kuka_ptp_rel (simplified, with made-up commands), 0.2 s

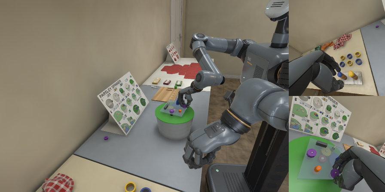R joints 100 29 -93 114 79 -101 156, 470 36 171, 0 1 -100, 63 -78 0, 12, tips 8 32 122, 25 62 123, 6 60 123, -14 42 56. L joints 97 125 -101 100 -80 52 -172, 475 519 289, -1 -1 -100, -97 -25 1, 23, tips 16 -27 124, 25 -67 125, 6 -67 125, -13 -40 66. Torso joints 693. Base. Camera 565 834 662, 15 -87 -47, -99 -13 -7

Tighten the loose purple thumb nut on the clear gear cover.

R: PTP_REL {A1 0.43, A2 -0.25, A3 -0.31, A4 -0.38, A5 0.67, A6 0.29, A7 0.62}
R: GRIP(0.0)
R: SET_thumb({thumb_x 0.6, thumb_y -1.1, thumb_z 1.6})
L: PTP_REL {A1 -0.01, A2 -0.15, A3 0.03, A4 -0.02, A5 -0.09, A6 0.03, A7 0.16}
